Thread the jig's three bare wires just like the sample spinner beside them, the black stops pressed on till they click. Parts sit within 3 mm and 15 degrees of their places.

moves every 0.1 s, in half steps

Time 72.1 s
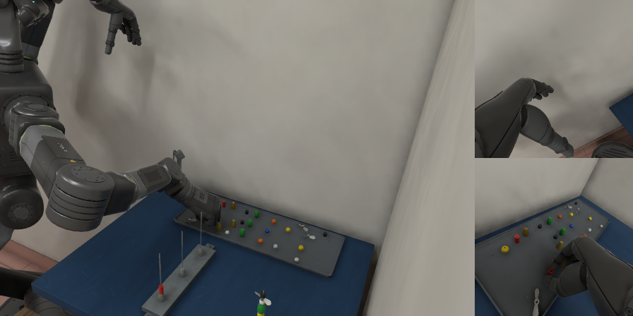C527 R490670476502595531600500493003t515533624i516560626m507543574r490540566l479539559e437599394 L428559521495599509455506411096t515512623i521394624m504394625r487393622l472396602e368524555

Rt500503501i500495500
Rt500503501i501494500
Rt500504500i501494500
Rt500502499i501497499
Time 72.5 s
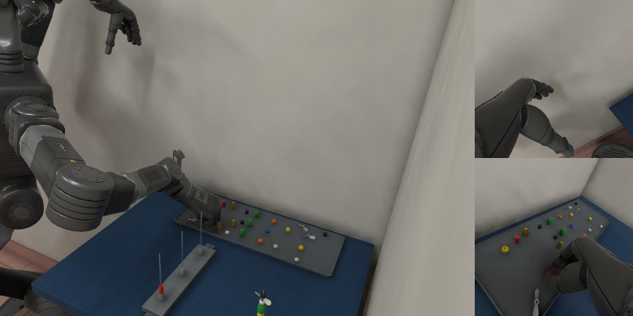C527 R490670476502595531600500493000t515535625i516557627m507543574r490540566l479539559e437599394 L428559521495599509455506411096t515512623i521394624m504394625r487393622l472396602e368524555

Rt500506498i501493497m500500498r500500499l500501499
Rt500508497i501492496m500500497r500500497l501500497
Rt501509498i501491497m500500497
Rm500500497r500500497l501501497
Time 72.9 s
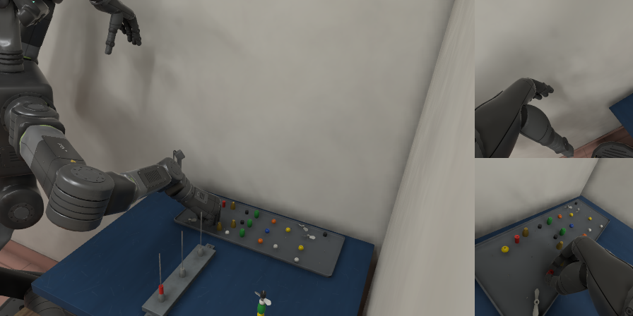C527 R490670476502595531600500493000t515536624i516556626m507543572r490540563l479539557e437599394 L428559521495599509455506411096t515512623i521394624m504394625r487393622l472396602e368524555

Rt501508498m500500497r500500497l501500498
Rm500500497l500500498
Rm500500497r500500497l500500498
R499494502
R498486501m500500497r500501498l500501498
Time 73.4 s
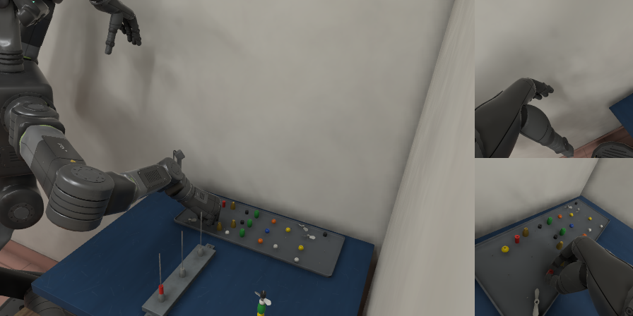C527 R490670476502595531600500493000t515536625i516556626m507543568r490540560l479539554e437599394 L428559521495599509455506411096t515512623i521394624m504394625r487393622l472396602e368524555

R499472498500502500500
R498460492500506500500
R497444482500512500500m500501498r499501499l500501499
R495428468500520500500
